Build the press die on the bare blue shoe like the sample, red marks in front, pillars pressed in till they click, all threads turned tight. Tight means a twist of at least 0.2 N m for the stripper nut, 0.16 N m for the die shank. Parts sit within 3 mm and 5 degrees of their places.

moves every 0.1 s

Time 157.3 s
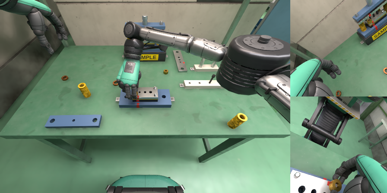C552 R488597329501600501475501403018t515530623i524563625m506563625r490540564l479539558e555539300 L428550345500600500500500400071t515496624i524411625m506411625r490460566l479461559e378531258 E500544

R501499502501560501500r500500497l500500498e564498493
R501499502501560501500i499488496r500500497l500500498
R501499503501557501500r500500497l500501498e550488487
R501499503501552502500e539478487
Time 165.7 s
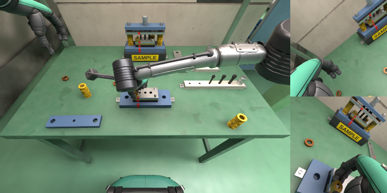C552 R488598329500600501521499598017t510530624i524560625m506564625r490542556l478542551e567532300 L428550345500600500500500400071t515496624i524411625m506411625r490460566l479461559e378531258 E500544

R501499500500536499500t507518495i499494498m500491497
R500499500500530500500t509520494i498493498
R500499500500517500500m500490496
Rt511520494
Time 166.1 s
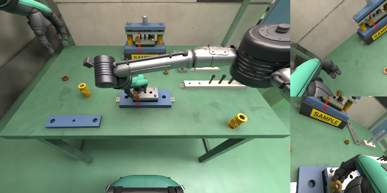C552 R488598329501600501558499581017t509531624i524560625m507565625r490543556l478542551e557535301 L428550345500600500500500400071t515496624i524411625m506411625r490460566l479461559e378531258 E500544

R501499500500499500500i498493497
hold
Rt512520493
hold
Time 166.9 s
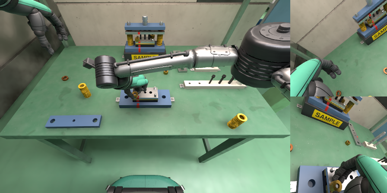C552 R488598329501600501555499584017t510530624i524561625m507564625r490543556l478542551e558534301 L428550345500600500500500400071t515496624i524411625m506411625r490460566l479461559e378531258 E500544

R501499500500493500500t499499500i500501500m500501500
R501499500500493500500t499498500i500501500m500502500
R501500499500494500500t500498500i500502500m500503500
R501500499500496500500t500497500i500504500m500504500
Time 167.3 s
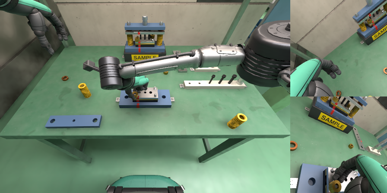C552 R488597329501600501545499589023t509527624i524564625m507567625r490543556l478542551e561534301 L428550345500600500500500400071t515496624i524411625m506411625r490460566l479461559e378531258 E500544

Ri500504500
Rt501498500m500501500r500500501l500500501
Rt503499500i500502500r500499502l500498504
Rt505504501i499498501m500497500r500497510l501497509
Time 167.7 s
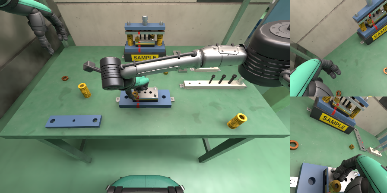C552 R489598329501600501544499590029t510525624i524568625m507570625r490542557l478541552e561533300 L428550345500600500500500400071t515496624i524411625m506411625r490460566l479461559e378531258 E500544

R500500500499500501500t505505501i499496501m500495500
R500501500499501502500t503505500i500495500m500494500r500499506
Rt501501500i500493500m500494500
Ri500498500m500494500
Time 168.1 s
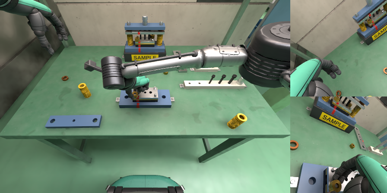C552 R488598329499600500545500589021t514528625i524563626m507564626r490540566l479539560e562534300 L428550345500600500500500400071t515496624i524411625m506411625r490460566l479461559e378531258 E500544

R500500499500501500500t502514496i499494498m499494497r500500499l500500499
R500500499t503528490i498489495m499489494r500500497l501500497
R500500499500502500500t505537484i497483493m499485492
R500499500500504500500t505535485m499484492r500500497l501501497
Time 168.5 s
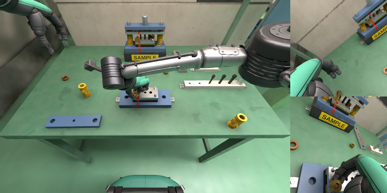C552 R488598329499600500546500589018t514530624i524562625m506563625r490540564l479539558e562534300 L428550345500600500500500400071t515496624i524411625m506411625r490460566l479461559e378531258 E500544

R500499500500510500500t506534485r500500497l501501497
R500499500500515500500
R500499500499518500500m499483492r500500497l500500498e486503500
R501499500499518500500
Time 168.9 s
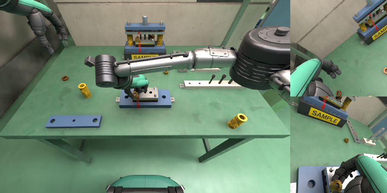C552 R488598329499600500562501578017t510531624i524561625m506564625r490540560l479540554e557536301 L428550345500600500500500400071t515496624i524411625m506411625r490460566l479461559e378531258 E500544

R501499499500518499500t511534485r500501497l500500498e484498500
R501499499500518499500e484493500
R500499500500518500500e484491500
R500499500500518500500i496484494r500501499l500501499
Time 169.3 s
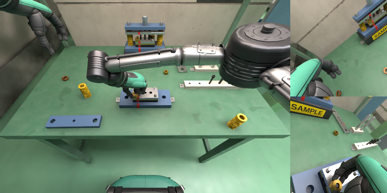C552 R488598329500600500580500559016t511531624i524561625m506564625r490541558l479540552e550534300 L428550345500600500500500400071t515496624i524411625m506411625r490460566l479461559e378531258 E500544

R500499500500519500500
R501500499500518500500t513533486r500501499l500501499
R501500499500512500500
hold
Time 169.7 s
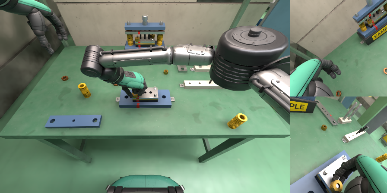C552 R488598329500600500592500539016t509531623i523560625m506564625r490542557l478541551e546536300 L428550345500600500500500400071t515496624i524411625m506411625r490460566l479461559e378531258 E500544

R500500499499502500500t515534485m499482491r499501499l500501499
hold
hold
R500499498500495501500t513526490i498488496m500486494e502489501
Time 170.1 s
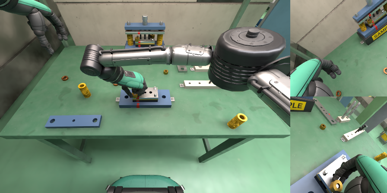C552 R488598330500600500593500538016t509531623i523560625m505564625r490542556l478542551e545536300 L428550345500600500500500400071t515496624i524411625m506411625r490460566l479461559e378531258 E500544

R500499498500487501500t504509498i499496499m500495498e507481501
R500499498500477500500t499500500i500501500m500501500
R500499499500468500500t498499500
R500499499501464500500t498499499i500501499m500502500e525487501
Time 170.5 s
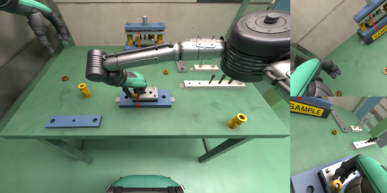C552 R488598329500600500576500565020t510529624i524563626m505565625r490542556l478542551e551530301 L428550345500600500500500400071t515496624i524411625m506411625r490460566l479461559e378531258 E500544

R501499500501463500500t499498499i500501499m500502500
R501499500500464500500t501494500i499504500m500506500r500499502l500499501
R500498500500466500500t504494501i500505501m501504500r500499504l501498503
R500499499500479500500t505497501m501501500l501498506
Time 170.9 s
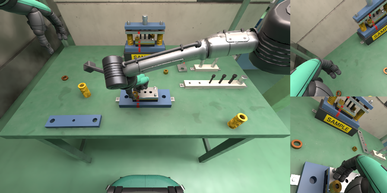C552 R488597329500600500538500593028t509525624i523566625m505569625r490542557l478541551e563525300 L428550345500600500500500400071t515496624i524411625m506411625r490460566l479461559e378531258 E500544

R500499499500492501500i500502500r500499506l501499504
Rt502501500
Rt501501500r500500503l500500502
R500500500500501500500t501503500i500497500m500497500r500500504l501499504
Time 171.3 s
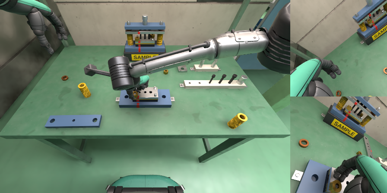C552 R488597329499600500525500597030t514524624i523569625m506569625r490540563l478540556e565525300 L428550345500600500500500400071t515496624i524411625m506411625r490460566l479461559e378531258 E500544

R501501500t501505500i500495500m500495500r500500503
R502501500t501505500i500495500m500495500
R501500500500501499500t500504500i500495500m500495500
Rt500499500i500495500m500495500
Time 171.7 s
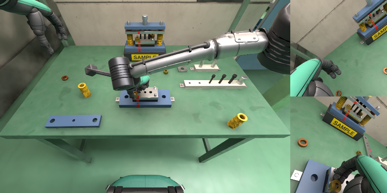C552 R489598329500600500526500597021t515528625i524564626m506564626r490541566l479539560e565525300 L428550345500600500500500400071t515496624i524411625m506411625r490460566l479461559e378531258 E500544

R500500500500501500500t500501500i500499500m500499500
Rt501515496i499494498m500494497r500500498l500501499
R500500499500502500500t503528490i498489495m500489494r500500497l500500497
R500500499500504500500t504535485i498484494m499484492l501500497
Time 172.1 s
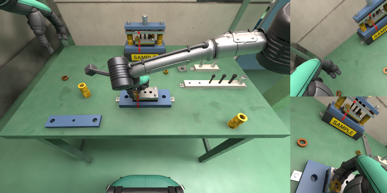C552 R489598329500600500527500596019t515529624i524562625m506563625r490541565l479539559e564525300 L428550345500600500500500400071t515496624i524411625m506411625r490460566l479461559e378531258 E500544

R500499500500509500500i498484494r500500497l501500497
R500499500500514500500i497483494m499483493r500500497l501501497
R500499501500516500500
R500499500500516500500r500500497l500500498
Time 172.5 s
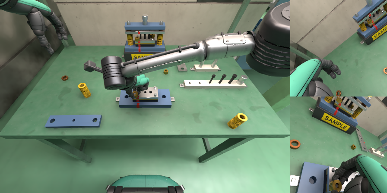C552 R489598329500600500544500590016t512531624i524561625m504562625r490540561l479540555e560527300 L428550345500600500500500400071t515496624i524411625m506411625r490460566l479461559e378531258 E500544

R500500500500516500500t507533486m501484492l500500498
R500500500500516500500
R501500500500517500500t511533485i497485494m500483491r500501497l500501498
R501500500500517500500
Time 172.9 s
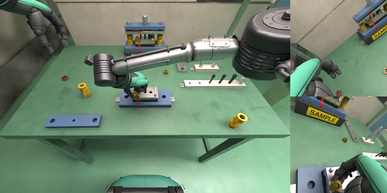C552 R488598329500600500564500577016t509531623i524560625m506563625r490541558l479540553e555530301 L428550345500600500500500400071t515496624i524411625m506411625r490460566l479461559e378531258 E500544

R500500499500517500500e488503499
R501500499499516500500t515533485m500481491r500501499l500501499
R501500499500510500500
R501499499500504500500t517532486r500501499
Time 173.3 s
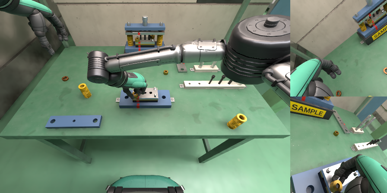C552 R488598330500600500578500562015t507532623i525560625m506563625r490542557l478541551e551532301 L428550345500600500500500400071t515496624i524411625m506411625r490460566l479461559e378531258 E500544

hold
R499499501500501500500t517533485i497483493r499501499
R498500501500502500500
hold
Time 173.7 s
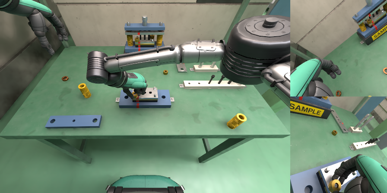C552 R489598329501600500579499561015t510531623i525561625m507562625r490542556l478542551e550532301 L428550345499600500500500400071t515496624i524411625m506411625r490460566l479461559e378531258 E500544

Rt517533485i495482493m498484492
hold
Rt518533484i496481492
hold
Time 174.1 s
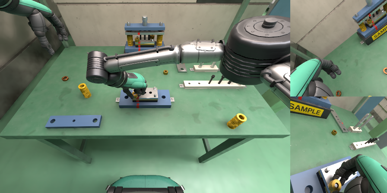C552 R489598329501600500580499560015t510531623i523562625m504561624r489543556l478542551e550532301 L428550345500600500500500400071t515496624i524411625m506411625r490460566l479461559e378531258 E500544

R500500500500500500500
R499500501t518533485m501487494
Ri495478491m501490496
hold
Rt514528488i495480492m501492496
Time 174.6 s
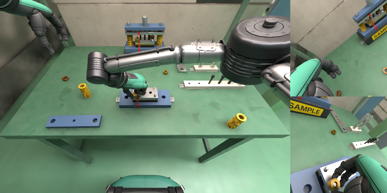C552 R489598329501600500579499561013t513532623i526563626m504557624r489543556l478542551e550532301 L428550345499600500500500400071t515496624i524411625m506411625r490460566l479461559e378531259 E500544

R498500504500496501500t506512496i497492497m500497498
R497499505500490501500t500499500i500501500m500501500
R497499505500480501500m500501500
R497499504501471501500t500499500i501501500m500502500
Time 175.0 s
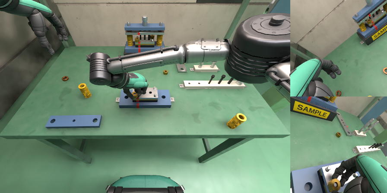C552 R489598329501600499569500572018t512529624i526565626m504560624r489543556l478542551e553531301 L428550345500600500500500400071t515496624i524411625m506411625r490460566l479461559e378531259 E500544

R498499502501467501500t501499500i500502500m500501499e525487499
R499498501500466501500t502497499i500505500m500503499r500500501
R499498501500465500500t503495500i499505500m501506500r500499502l500499501
R500499500501466500500i499503500m501508501r500498506l501498505
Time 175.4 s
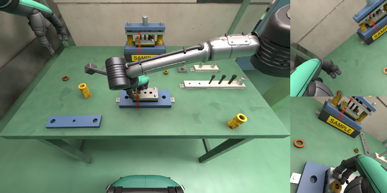C552 R488598329500600500527500596026t514525623i526569626m504564624r490542557l478541551e565527300 L428550345500600500500500400071t515496624i524411625m506411625r490460566l479461559e378531258 E500544

R500499500501477500500t501498501i498501500m502505501r500499504l501499504
Rt500500501l500499503
Rr500500502l501498503
Ri500499500
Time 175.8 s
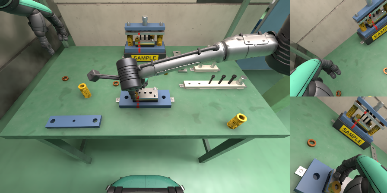C552 R488598330500600500507499600031t515523625i524570626m506569625r490541561l478539556e569526299 L428550345500600500500500400071t515496624i524411625m506411625r490460566l479461559e378531258 E500544

Rt500502500i500497500r500499505l501500504
R501500498t500506500i500494500m500496501e500498500
R502501497499500501500i500494500e502497499
Rt500505500i500494500m500496500
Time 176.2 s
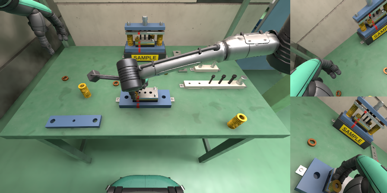C552 R489598329500600500507500600025t515527625i524566626m506567625r490540566l479539560e570525299 L428550345500600500500500400071t515496624i524411625m506411625r490460566l479461559e378531258 E500544

R501499500500501500500i500499500m500494500
R500500500t500500499
R500500499500501500500t500505499i499495499m500499499
R500500499500502500500t502518495i498489497m500494497r500500498l500500498
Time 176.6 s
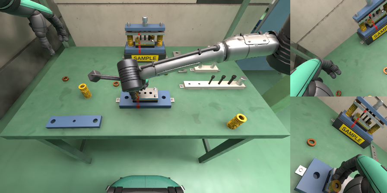C552 R489598329500600500508500600021t515528624i524564626m506564626r490540566l479539560e570525299 L428551345500600500500500400071t515496624i524411625m506411625r490460566l479461559e378531258 E500544

R500500499500504500500t503527490i498485495m500489494r500500497l501500497
R500500500500508500500t503526491
R500500500499513500500t504528489i497484494m499487494r500500497l501501497
R500499500499515500500t506531487i496483493m499485493r500500497
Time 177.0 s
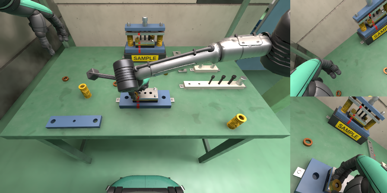C552 R489599329500600499519501598017t512531624i525562626m507564625r490540563l479539557e567527300 L428551345500600500500500400071t515496624i524411625m506411625r490460566l479461559e378531258 E500544

R500499500500516500500t507534485i496482493m499483492l500500498
R500500499500517500500t508534485r500500497l500500498
R500500499500517500500t509534485l500500498e485502502
R500500499500516500500t509531487i497484494m498484493r500501497l500501498
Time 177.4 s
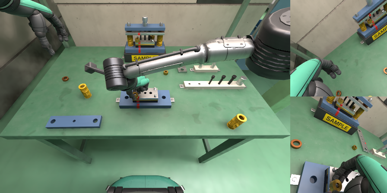C552 R488598329499600500542501591017t511531624i524562625m507564625r490540559l479540554e561528300 L428551345500600500500500400071t515496624i524411625m506411625r490460566l479461559e378531258 E500544

R500499499500516499500t510533485i497482493m498483492l500501498
R500499499499516499500r500501498
R501500499500516500500t511533485r500501498l500501499
R501500499500512500500l500501499
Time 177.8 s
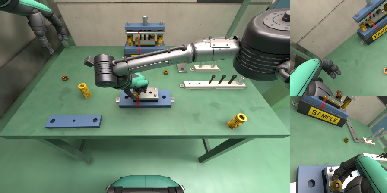C552 R488598329500600500562500578015t509532623i525560625m506564625r490541557l478541552e556530301 L428550345500600500500500400071t515496624i524411625m506411625r490460566l479461559e378531258 E500544

R501499499500507500500t514533486m499482492r500502499
hold
R501500499
Rt516533485
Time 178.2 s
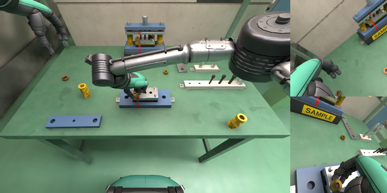C552 R488598329500600500567500575014t509533623i526560625m505564625r490543556l478542551e554531301 L428550345500600500500500400071t515496624i524411625m506411625r490460566l479461559e378531258 E500544

hold
Rt514528488i495485494m501485493
R500499500t506512497i498493498m500494498
Rt499500500i500499500m500501500
Rt499499500i500501500
R500499500t500499500m500502500
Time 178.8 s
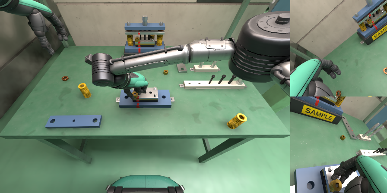C552 R488598329500600500567500575018t509531624i526562626m505565625r490543556l478542551e554531301 L428550345500600500500500400071t515496624i524411625m506411625r490460566l479461559e378531258 E500544

R500498499t501498500i500502500m500502500
R500497499t501496500i500504500m500504500
R500488500t503491500i499509499m500508500r500499502l500500503
R501477500500499500500t504493500i498508499m501506500r500498506l500499503e504486499
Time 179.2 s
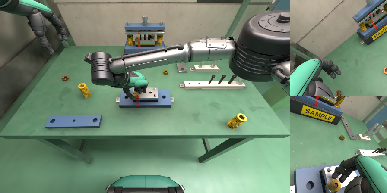C552 R488596329500600500567500574028t510526624i526567625m505570625r490543556l478542552e554530301 L428550345500600500500500400071t515496624i524411625m506411625r490460566l479461559e378531258 E500544

R513474497500492500500t504496500i498504500m501502500r500499504l501498506
R528479493500482500500m501498500r500497504l501499503
R542491490500476500500t502500500m501498500r500498503l500500503
R549502488500475500500r500499503l500500502e567492483
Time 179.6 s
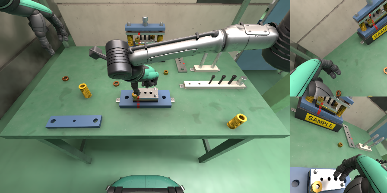C552 R499588327500600500549500587035t514522624i524572625m506571625r490539562l478540557e571523299 L428551345500600500500500400071t515496624i524411625m506411625r490460566l479461559e378531258 E500544

R539512489500479500500r500500502e555497482
R523518492500484500500r500500502
R510516496500491500500r500500502l500500501
R503510499r500501501
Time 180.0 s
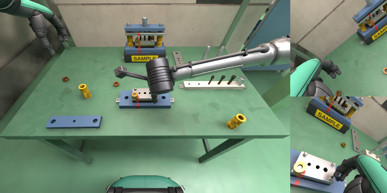C551 R510595323499600500526500597034t515522624i524571625m506571625r490539565l478540558e587524293 L428551345500600500500500400071t515496624i524411625m506411625r490460566l479461559e378531258 E500544

Rr500501501l501499501
hold
hold
R501501499
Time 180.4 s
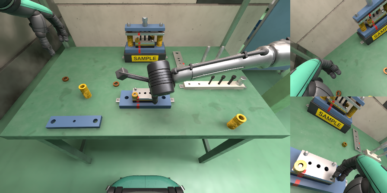C551 R511595323499600500526500597034t515522624i524571625m506571625r490540566l479539560e587525293 L428551345500600500500500400071t515496624i524411625m506411625r490460566l479461559e378531258 E500544

R501503498
R501505498
R500505499
R500506499
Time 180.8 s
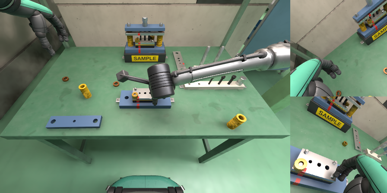C551 R511597323499600500526500597034t515522624i524571625m506571625r490540566l479539560e588526293 L428551345500600500500500400071t515496624i524411625m506411625r490460566l479461559e378531258 E500544

R500508498
R500508498
R500508498498500499500
hold
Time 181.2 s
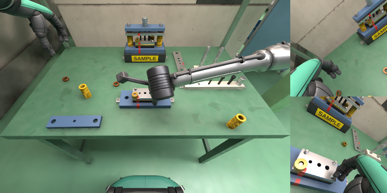C551 R511597323499600502526498596034t515522624i524571625m506571625r490540566l479539560e587526293 L428551346500600500500500400071t515496624i524411625m506411625r490460566l479461559e378531259 E500544

hold
R500509498
R500512498
R501515498498500500500i500501501
R501516498
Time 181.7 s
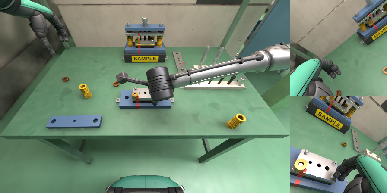C551 R511597324499600503526497596034t515522624i523570624m506571625r490540566l479539560e587527294 L428551346500600500500500400071t515496624i524411625m506411625r490460566l479461559e378531259 E500544

R501517497498499499500i500503502
R501517498
R501517497497500500500i501504503
R501518497497500500500i501505503
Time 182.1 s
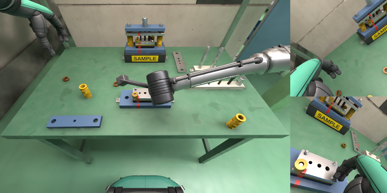C551 R511598324499600506526494596033t515522624i523568624m506571625r490540566l479539560e587527294 L428551346500600500500500400071t515496624i524411625m506411625r490460566l479461559e378531259 E500544

R502519498497500499500i502506503
R502519498497500499500i502507502
hold
Ri502508502
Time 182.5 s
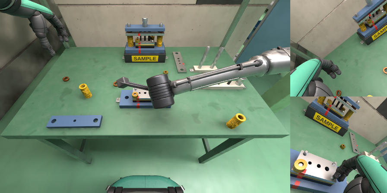C551 R511598324499600510526491596033t515522624i523568625m506571625r490540566l479539560e587528294 L428551346500600500500500400071t515496624i524411625m506411625r490460566l479461559e378531259 E500544

Ri502509503
hold
Ri502510503
hold
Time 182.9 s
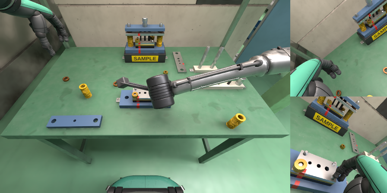C551 R511598324499599510526491596033t515522624i523569626m506571625r490540566l479539560e587528295 L428551346500600500500500400071t515496624i524411625m506411625r490460566l479461559e378531259 E500544

Ri502510502
R502520499
R502521499
R502522499i502511502
R502523499
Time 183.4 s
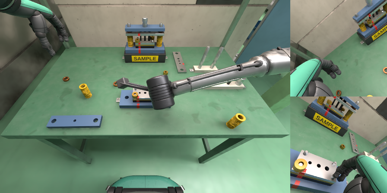C551 R511598324499599511526490596034t515522624i524570626m506571625r490540566l479539560e587528295 L428551346500600500500500400071t515496624i524411625m506411625r490460566l479461559e378531260 E500544

hold
R502523500i502511501
hold
hold
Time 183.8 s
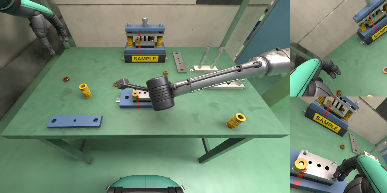C551 R511598324499599511526490596034t515522624i524571624m506571625r490540566l479539560e587528295 L428551346500600500500500400071t515496624i524411625m506411625r490460566l479461559e378531260 E500544

hold
hold
Ri502510503
R502517500t500498500i502513503m500502500
R502509500
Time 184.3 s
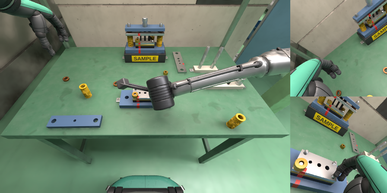C551 R511598324499600510526491596036t515521624i524573625m506572625r490540566l479539560e587528295 L428551346500600500500500400071t515496624i524411625m506411625r490460566l479461559e378531259 E500544

R502499502i502513503
R502489504
R502481511497494500500i500499500
R506481520497484499500i498491499
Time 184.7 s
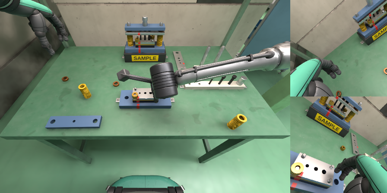C552 R512593325499600505520496598042t515520624i525582627m506573625r490540566l479539560e589525292 L428551345500600500500500400071t515496624i524411625m506411625r490460566l479461559e378531258 E500544

R510489533497475499500i498490498e524490484
R514501545497470499500
R517509553497468499500
R519512555498468499500
